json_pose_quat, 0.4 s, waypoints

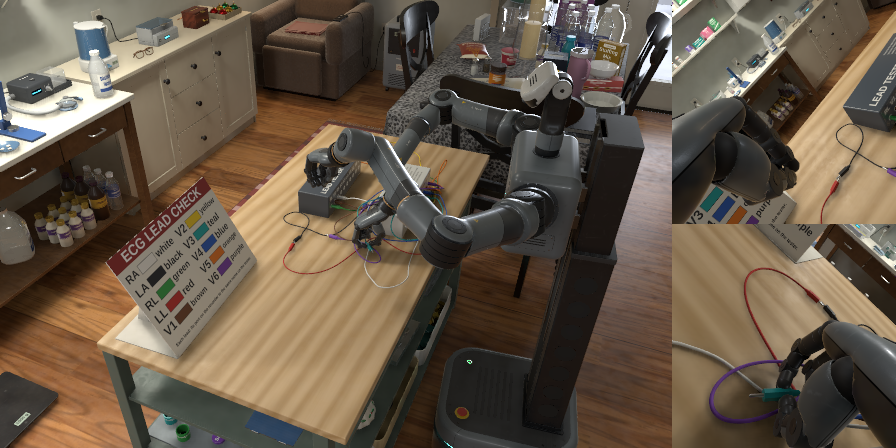R 509 39 16, -4 9 -100, 98 20 -2, 0, tips 14 34 107, 24 53 109, 6 44 66, -13 41 58. L 614 140 291, 16 -10 -98, -84 51 -19, 0, tips 15 -41 123, 24 -52 125, 6 -51 125, -13 -51 121. Base. Camera 177 1485 1129, 24 -79 -57, -96 -28 0
{"right": {"position": [0.509, 0.039, 0.016], "rotation": [0.042, -0.631, -0.774, -0.021], "gripper": 0.000, "thumb": [0.014, 0.034, 0.107], "index": [0.024, 0.053, 0.109], "middle": [0.006, 0.044, 0.066], "ring": [-0.013, 0.041, 0.058]}, "left": {"position": [0.614, 0.140, 0.291], "rotation": [0.045, -0.486, 0.869, -0.086], "gripper": 0.000, "thumb": [0.015, -0.041, 0.123], "index": [0.024, -0.052, 0.125], "middle": [0.006, -0.051, 0.125], "ring": [-0.013, -0.051, 0.121]}, "base": [0.000, 0.000, 0.000]}

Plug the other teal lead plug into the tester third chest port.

{"right": {"position": [0.508, 0.039, 0.047], "rotation": [0.042, -0.631, -0.775, -0.020], "thumb": [0.020, 0.051, 0.098], "index": [0.024, 0.038, 0.098], "middle": [0.006, 0.045, 0.063], "ring": [-0.013, 0.042, 0.057]}, "left": {"position": [0.614, 0.140, 0.292], "thumb": [0.016, -0.043, 0.122], "index": [0.024, -0.049, 0.124], "middle": [0.006, -0.050, 0.124]}}
